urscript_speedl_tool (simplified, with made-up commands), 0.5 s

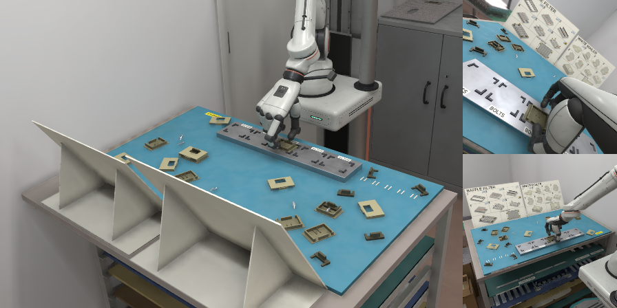R 99 868 1556, -1 100 -3, -66 -3 -75, 28, tips 24 33 154, 24 100 156, 9 64 89, -14 61 79, -31 59 72. Base. Camera 904, -4 50 87, 100 7 0

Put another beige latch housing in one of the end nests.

speedl(in_tool([-0.013, 0.082, -0.086, 0.02, -0.01, -0.25]), a=5)
rq_move(222)
set_thumb([0.000, 0.019, 0.000])
set_index([0.000, -0.013, 0.000])
set_middle([0.000, -0.005, 0.033])
set_ring([0.001, -0.009, 0.030])
set_little([0.001, -0.007, 0.026])
set_base([0.000, 0.000, 0.000])
